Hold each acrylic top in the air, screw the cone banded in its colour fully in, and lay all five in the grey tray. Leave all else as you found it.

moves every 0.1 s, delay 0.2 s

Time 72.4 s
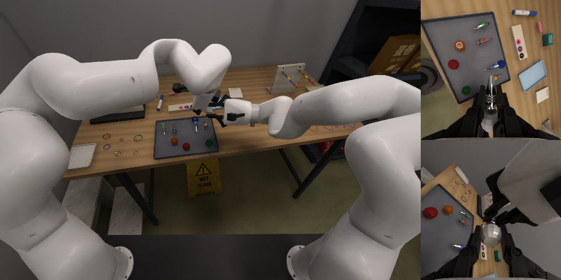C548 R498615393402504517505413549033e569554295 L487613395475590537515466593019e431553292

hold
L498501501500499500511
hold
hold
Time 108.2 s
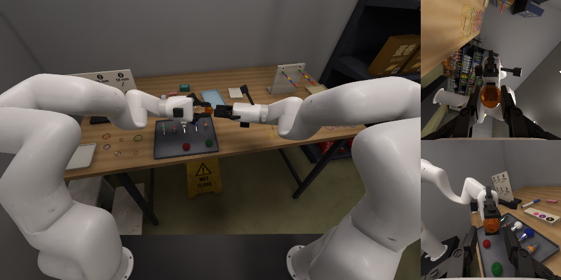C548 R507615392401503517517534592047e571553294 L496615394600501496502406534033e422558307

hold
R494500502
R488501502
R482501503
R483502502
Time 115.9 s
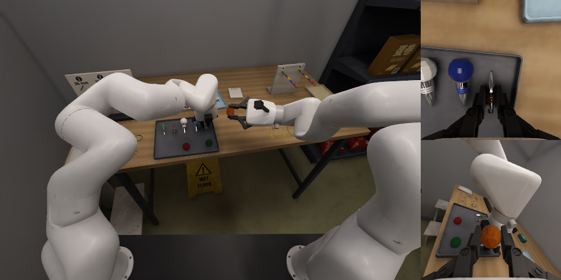C548 R520614390402504517513447584033e576552291 L493654415494597523597500524019e446568311

L499455496503492499500
R496500500 L497456489505482497500
R489501502 L495458482508472496500
R480501502 L493460477510463494500
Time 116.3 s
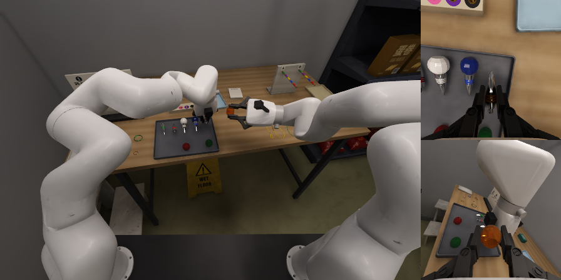C548 R520614390402504517513447584033e576552291 L492646414494597524596499527019e444565308

R475501504 L491464475511457493500
R474500504 L491464474512455493500
R472501505 L491465473512455493500
R474502503 L492468474511458494500
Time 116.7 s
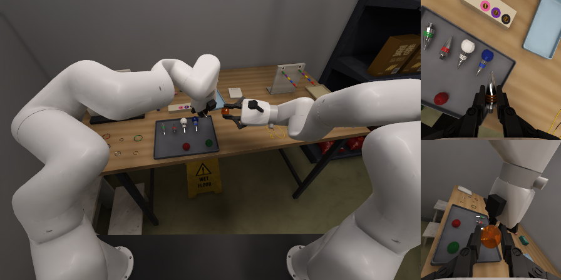C548 R514614391402504517512447584033e574552292 L490628406489594533574486566019e440558297

R476501504e488503504 L492473478509464495500
R483500503 L494481485506474497500
R490501502 L497490492503487498500
R497500501 L499497498501495500500
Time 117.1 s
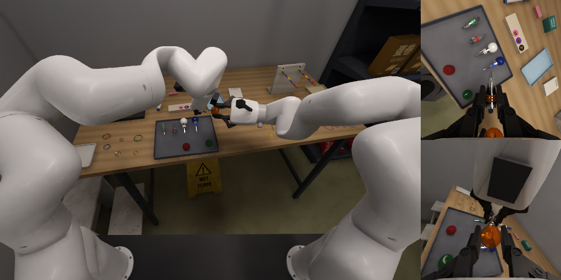C548 R505615392401504517512447584033e571553294 L487617398479590537531470590019e436554289

hold
hold
hold
hold
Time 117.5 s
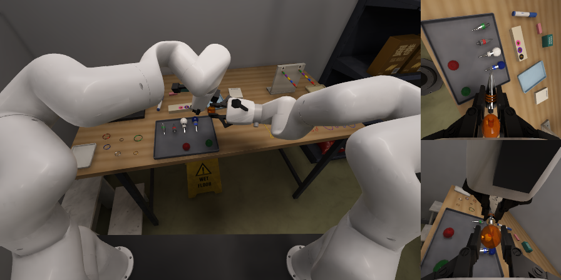C548 R501615393402504517513447584033e569553294 L486613395475589537515466593019e435553288

hold
R497499500
R494499501
R492499501
R494501501
R496500501
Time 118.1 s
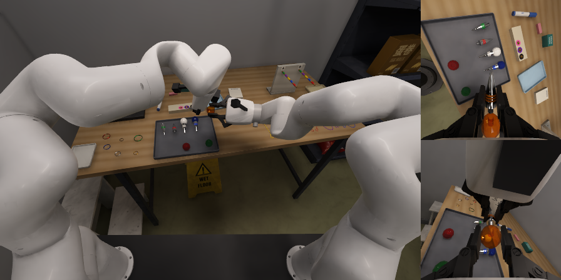C548 R500615393402504517513447584033e569553294 L486613395475589537515466593019e436553288

R496500500497500501500
R497500500476500504500
R499500501453501508500
R499500501438502511500
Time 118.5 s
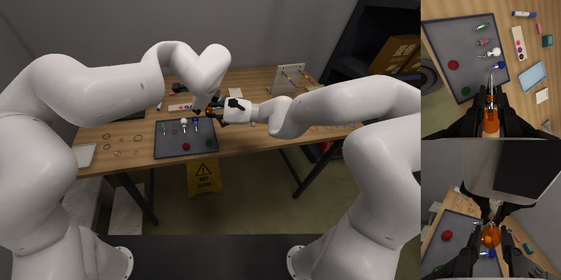C548 R498615393402504517513447584033e568554294 L486613395475589537515466593019e436553288

R500500501435502511500 L500500500500501500500
R500500501434502511500
R500500501434502511500
R500500500434502511500
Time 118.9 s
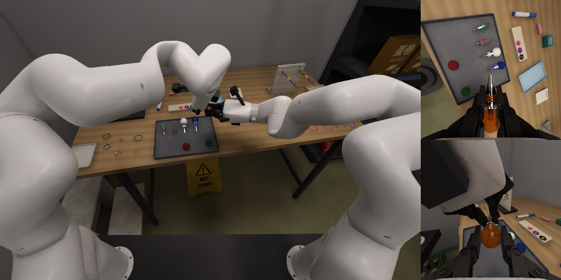C548 R498615394401503517517517597033e568554295 L486613395474589537515466593019e436553288

R500501500435502511500 L501500499
R500500500434502511500e498500500
R500501500434502511500e497500500
R500501500434502511500
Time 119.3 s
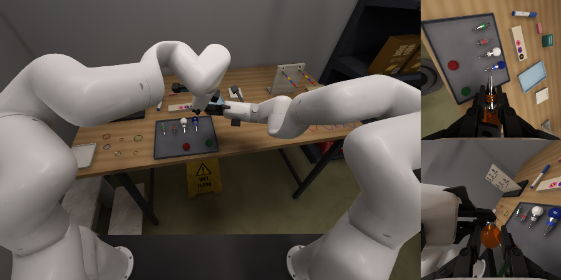C548 R498615394401503517511587548033e569554295 L486613395475589537515466593019e435553288

R500501500434502511500
R500501500434502511500
R500500500434502511500
R500500500434502511500 L500499500
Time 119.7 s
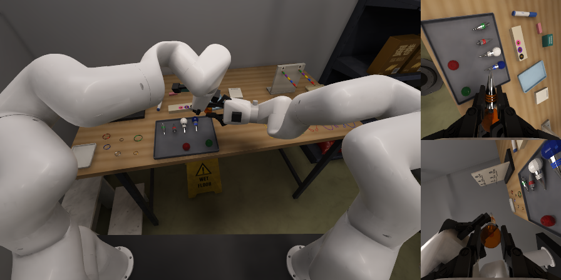C548 R498615394401503517497593463033e569554296 L486613395475589537515466593019e436553288

R500500500433502511500
R500500500434502511500
R500500499434502511500
R501500499434502511500
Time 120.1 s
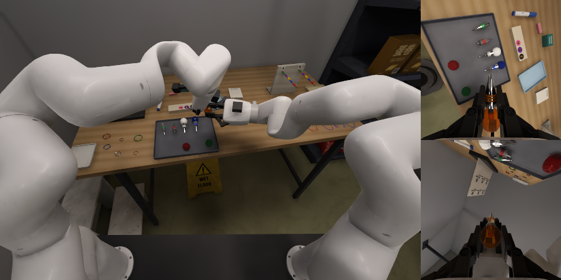C548 R498615394401503517485529405033e569554296 L486613395475589537515466593019e435553288

R502500499434502511500
R502500499434502511500e499500499
R502500499434502511500e498500498
R502499500434502511500
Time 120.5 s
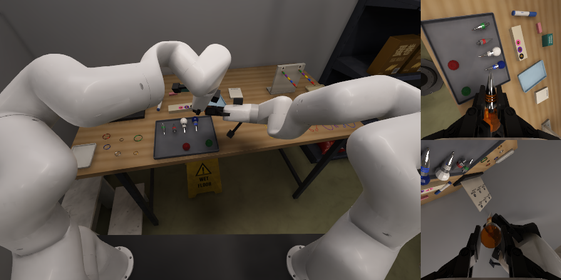C548 R498615393401503517484443419033e570554295 L486613395475589537515466593019e435553288

R503499500434502511500
R503499500435502511500
R503499500439503510500
R502500500459502507500
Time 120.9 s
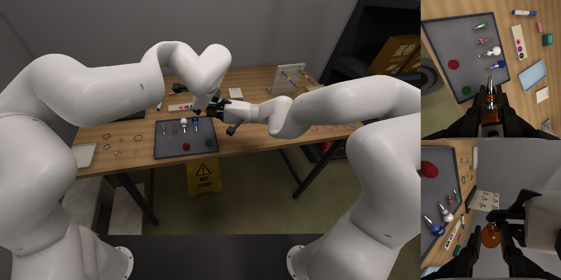C548 R498615393401504516495400494033e570554295 L487613394475589537515466593019e435553288

R502500500481501503500
hold
hold
hold
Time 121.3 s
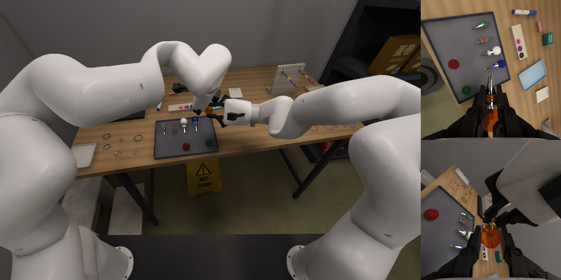C548 R498615393401504516505413550033e571553295 L487613394475590537516466593019e435553288

L497500502500499500511
hold
hold
hold
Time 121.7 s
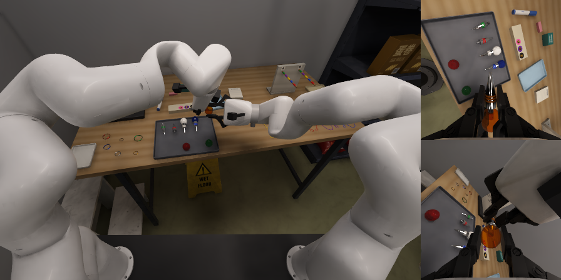C548 R499615393401504517505414550033e571553295 L486613395475590537515466593026e435553288

R498499500513500498500 L501501499497502497500
R497500501537499495500 L500501500490504490500
R496500501556498491500 L498500501484506482500
R498501501564498489500 L499500502481507476500
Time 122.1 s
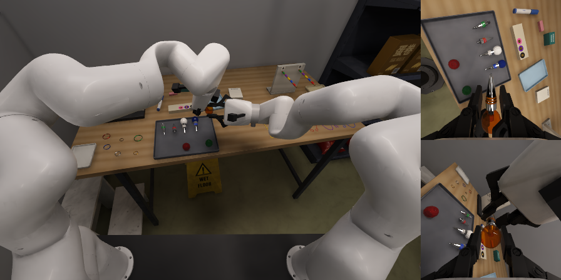C548 R499615393402504517504409541033e571553295 L486614395478591535515468593030e435553288

R500500500566498489500 L499502501480507471500
R500501500566498489500 L500503502481506467500
R500501500565498489500 L499503502480504464500
R499500500565497489500e495501500 L500503501479502461500
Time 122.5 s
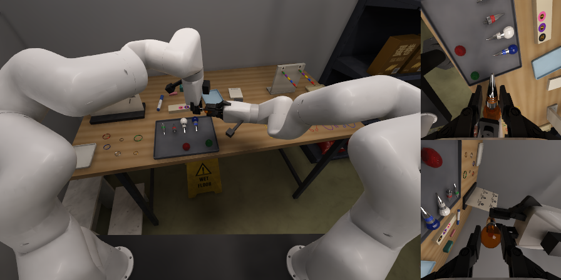C548 R498615393402503517490410459033e570553295 L486614395510599512517487598030e433554291

R500500501566498489500 L501502501476500460500
R500501501566498489500 L501502501472497460500e499517537
R500500501566498489500 L501501501467494461500
R501500501566498489500 L501501500461491464500
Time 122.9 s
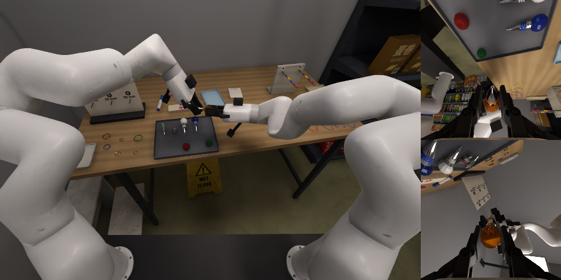C548 R498615393401503517483476405033e569554295 L486615395555582485516507598030e430556299

R499499501567498489500 L499500501456487468500
R500500501566498489500 L500500501450483473500
R500499500565498489500 L500500500445480479500
R500499500566498489500 L500500500441479486500
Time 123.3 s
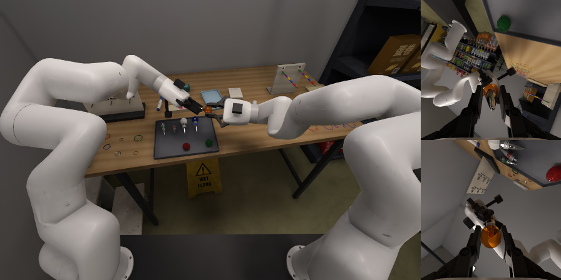C548 R498615394402503517488561421033e569554296 L486615395586537465514549586030e428564314

R500499500566498489500 L499500500438481494500
R500499500566498489500 L500500500436485502500
R501499500566498489500e497500498 L500500500436492508500e501493491
R500499500566498489500e496500498 L500500499437497510500
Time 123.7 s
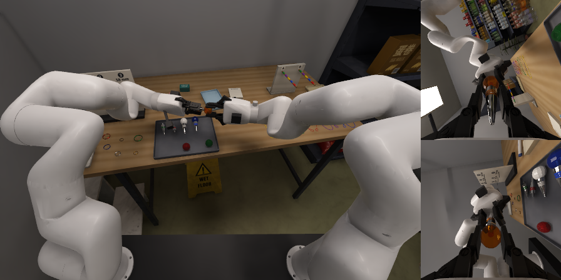C548 R498615394401503517502600497033e569554296 L486615395597499477508595530030e425566318

R500500500565498489500 L500500500449500509500
R499500499565498489500 L500501500472501505500
R500499499566498489500
R500499499566498489500
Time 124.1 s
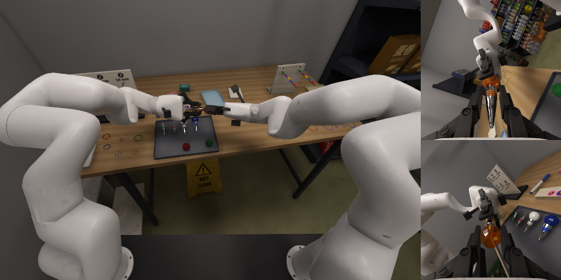C548 R498615394401503517515565574033e568554295 L486615395599497483496590457030e425564315

R500500499566498489500
R500500500566498489500 L500500500500500500500
R500500499553498491500
R500500500529499495500
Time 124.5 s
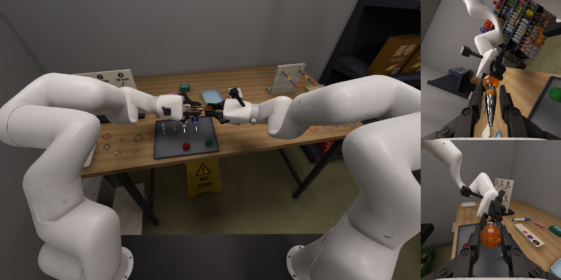C548 R498615393402503517516482597033e568554295 L486615395598497483495589454030e425564315

hold
R500499500502500500500
hold
hold
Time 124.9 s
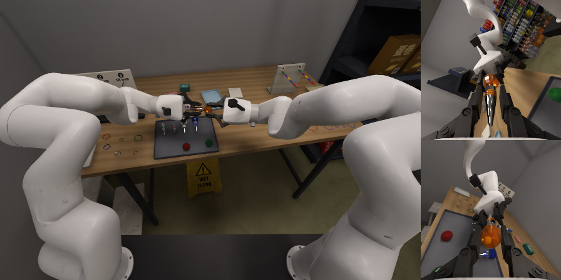C548 R498615393401503517513447584033e569554295 L486615395598497483495589454030e425564315

R500500500 L500500500500500500470
hold
hold
hold
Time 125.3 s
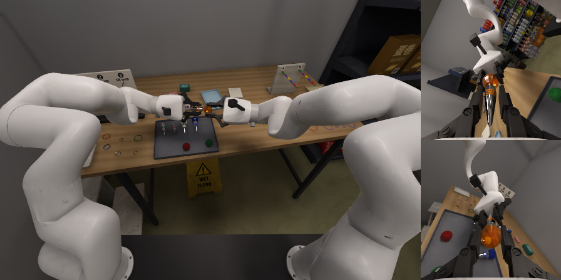C548 R498615393401503517513446583033e569554295 L486615395598497483495589454022e425564315

R500500501496500500500 L500500500504500499500
R500500501476501504500 L500500500524499496500
R500500501453502508500 L501500499547498492500
R501500501438502511500e498500499 L501500499562498490500
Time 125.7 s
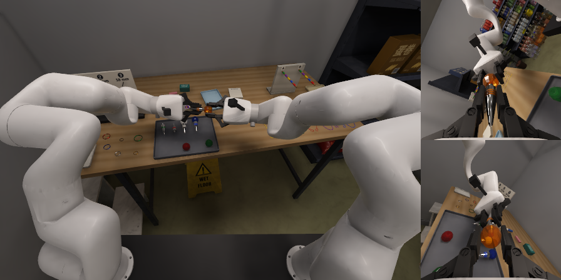C548 R498615393401503517513450586033e569554295 L486615396598496483496590457019e425564315

R500500501434502511500e498500499 L501500499566498489500
R500500501434503511500e499500499 L500500499566498489500
R500500501434503511500 L500500499566498489500
R500500501434503511500 L501500499566498489500
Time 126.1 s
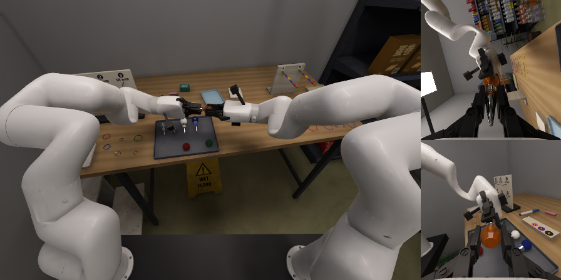C548 R498615394401503516517528594033e568554295 L486615396599497483509593535019e424564315

R500500501434502511500 L501500500566498489500
R500500501434502511500 L501500500566498489500e503501500
R500500501434502511500 L500500499566498489500e504501500
R500500500435502511500 L500500499566498489500
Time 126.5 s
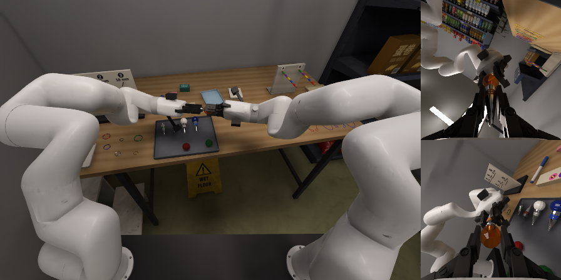C548 R498615394401503517509593537033e569554295 L487616396599497483517530594019e424564315

R500501500434503511500 L500500500566498488500
R500500500434503511500 L501500500566498489500
R500500500434502511500 L500500500566498489500
R500500500435502511500 L500500499565498489500
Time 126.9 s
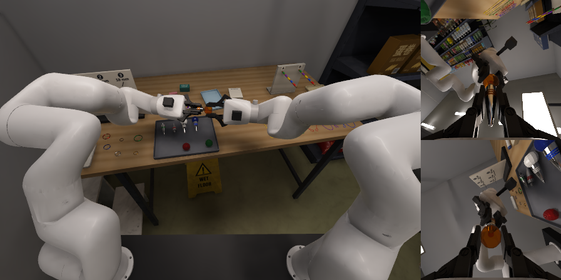C548 R498615394402503517495587452033e569554296 L487615395598496483512444582019e425564315

R500501500434502511500 L500500500566498488500
R500500499434503511500e498500499 L500500499566498488500e503501500
R501500500434503512500 L501499500567498489500
R500500499434503512500 L501499499566498489500
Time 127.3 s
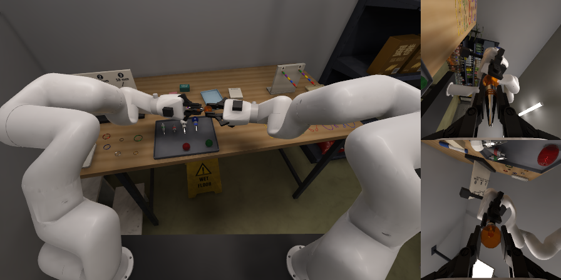C548 R498615394401504517484517403033e570554296 L487616395598496483498400509019e424564315

R500500500434502512500 L500500500565498488500
R500500499434502511500 L500500500566498488500
R500499500434502511500 L500500500566498488500
R499499500434502511500 L500499500566498488500
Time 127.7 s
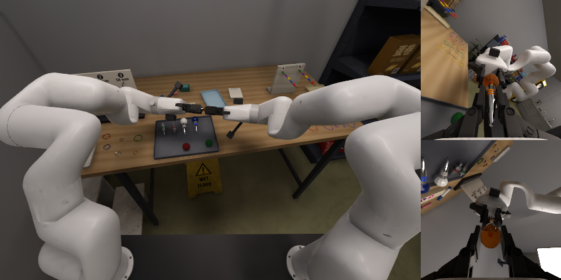C548 R498615393401503517485434426033e570554295 L487616395598497483485431429019e425564315

R500500500434502511500 L500500500566498489500e503500500
R500499500434503511500 L501500500566497489500e504500499
R500499500438503511500 L501500500562498489500
R500500500458502507500 L500500500541498492500
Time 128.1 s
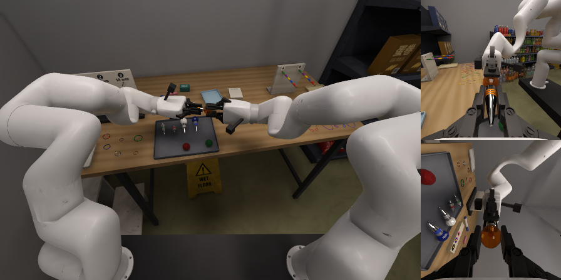C548 R498615393401503516497400504033e570554295 L487615395598497483483513402019e425564315

L500500500519499497500
R500500500
hold
hold
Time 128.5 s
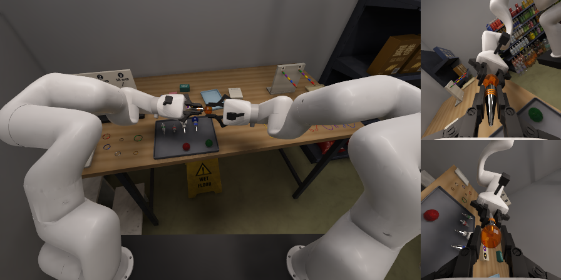C548 R498615393401504517505414550033e571553295 L487616395598497483488558419019e425564315

L500500500500500500511
hold
hold
hold
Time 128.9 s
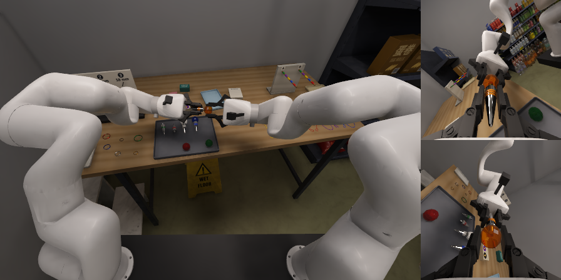C548 R498615393402504517505414550033e571553295 L487615395598497483488558419027e425564315

R500499500513500498500 L500500500487501502500
R500500500536499494500 L500500500463501506500
R500500500556498491500 L500500500443502509500
R500501500564497489500 L500500500436502511500
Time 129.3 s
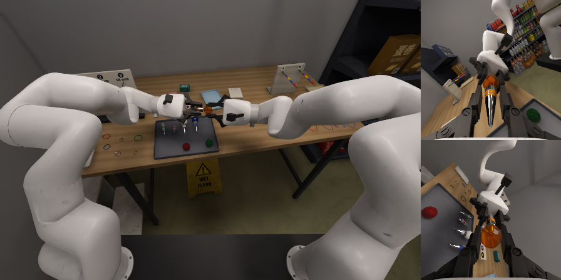C548 R498615393402504517504409541033e571553295 L487615395598497483486549414030e425564315

R500500500566498489500e496501500 L500500500434502511500
R500500500566498489500 L500500500434502511500
R500501500566498489500 L500500499434502511500e503500500
R500501501565498489500 L500500500435503511500
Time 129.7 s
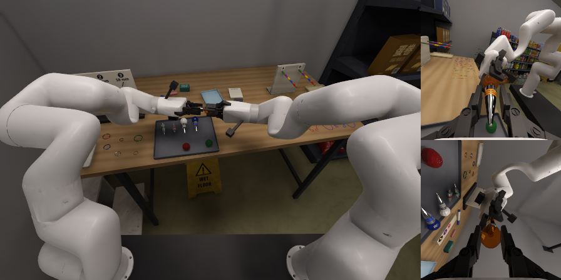C548 R498615393402503517490410459033e570554295 L487615395598496483483466408030e425564315

R500500500566498489500 L500500499434503511500
R499499500566498489500 L500500500434502512500
R501500501566498489500 L499500500434502512500
R501500501566498488500 L501499500434503511500
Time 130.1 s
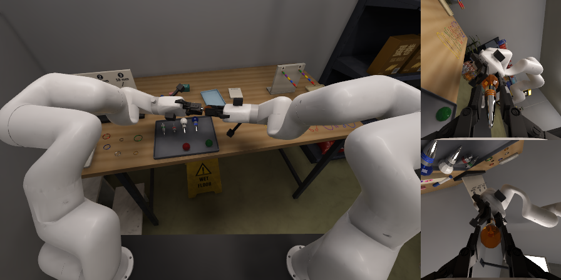C548 R498616393402503517483476405033e569554295 L487616395598496483491406469030e425564315

R500500501566498488500 L500500500433502511500
R499499500566498489500 L500500500434502511500e502501500
R499499500566497489500 L500500500434502511500e503500500
R500500501566498489500 L500501500434503511500e502501501
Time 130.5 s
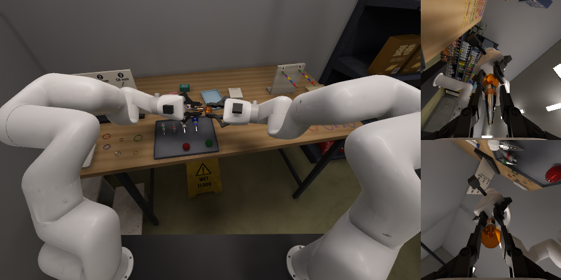C548 R498616394402504517488560421033e570554295 L487615395598496483506416553030e424564315

R500499501566498489500 L500500500434503511500e500500501
R500499500566498489500 L500499500434503512500
R501499500566498489500e497500499 L500500500434503512500
R501499500566498489500e496500498 L500500501434502512500
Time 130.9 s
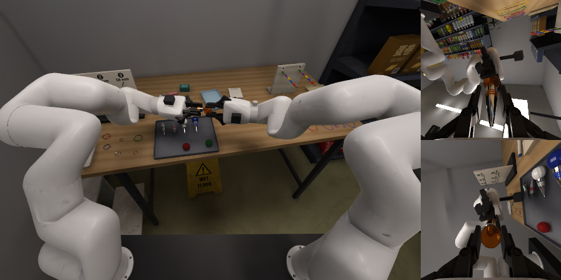C548 R498615394402503517503600497033e569554296 L487615395598496483517489598030e425564315

R500500499565498489500 L499500500435502511500
R499500499565498489500 L500500500435502511500
R500499500565498489500 L500500500435502511500
R499499499566497489500 L500500500434502511500
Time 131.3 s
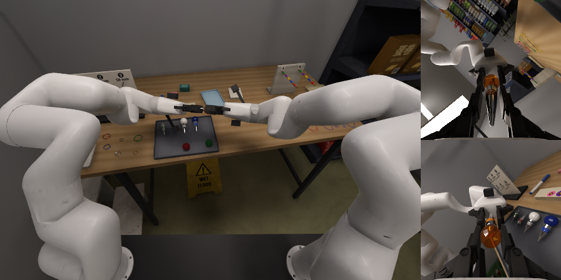C548 R498615394402503517515565574033e568554295 L487615395598496483515570569030e425564315

R500499499566498489500 L501500499434503511500e502500500
R500500499567498488500 L500500500433503511500e503501500
R500500499553498491500 L500500500447502509500
R500500500530499495500 L500500500471501505500
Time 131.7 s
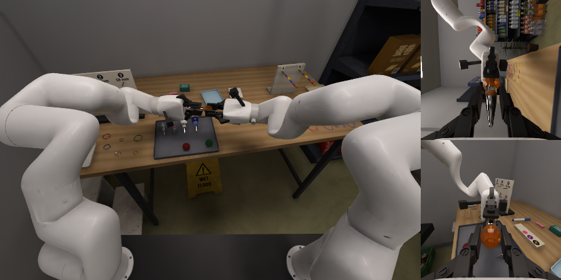C548 R498615393402503517516482597033e568554295 L487615395598496483502599489030e424564315

L500500500491500502500
hold
L500500500500500500500
L500500500500500500470
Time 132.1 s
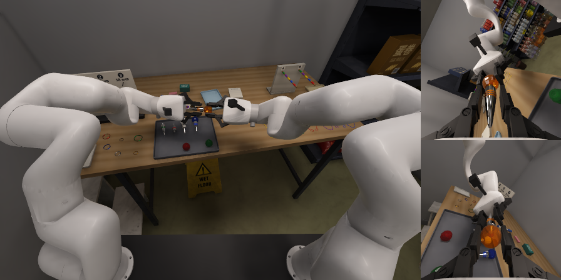C548 R498615393402503517513446583033e568554295 L487615395598496483495589454030e425564315

hold
hold
hold
R500500500496500500500 L500500500504500499500
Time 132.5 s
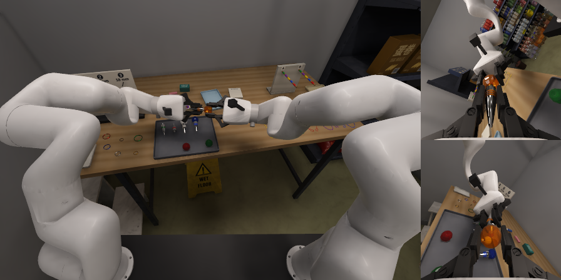C548 R498615393402503517513447584033e568554295 L487615395599497483495588454019e425564315

R500500500476501504500 L500500500525499495500
R500500501453502508500 L500500500548499492500
R500500501438502511500 L500500500562498490500
R500500501435502511500 L500500500565498489500
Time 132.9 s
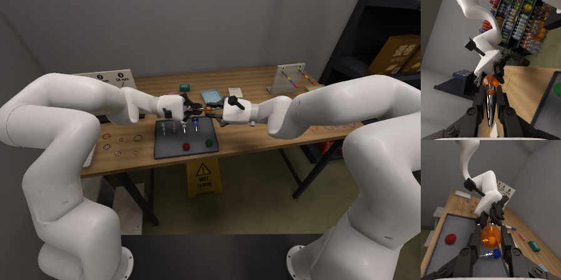C548 R498615393402503517515464592033e568554295 L487615395598496483499596472019e425564315

R501500501435502511500 L500500500565498489500
R501500501434502511500e498500499 L500500500567498489500e503500500
R501500501434503511500 L500499500566497489500
R501501501434503511500 L500500500566497488500
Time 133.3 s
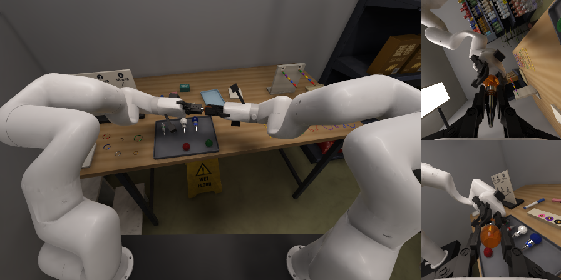C548 R498615394401503517516548586033e569554295 L487616395598496483513583555019e424564315

R500501501434503511500 L500500500566498488500
R501501501434502511500 L501500500566498489500
R501501500434502511500 L500499499566498489500
R500501500434502511500 L500499499566498488500e502500499
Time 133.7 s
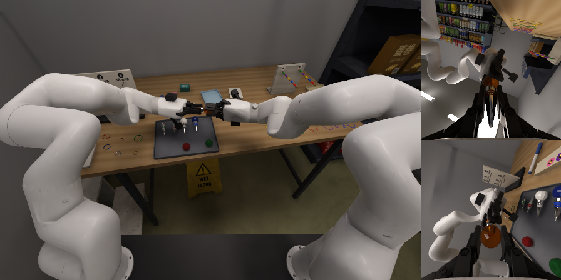C548 R498615394402503517506598517033e569554295 L487616395598496483517508598019e425564315

R500501500434503511500 L500500499566498488500e503501500
R501501500434503511500 L501499499566498489500e503500500
R501501500434503511500 L501499499566498489500
R501501500434502511500 L500499499566498488500
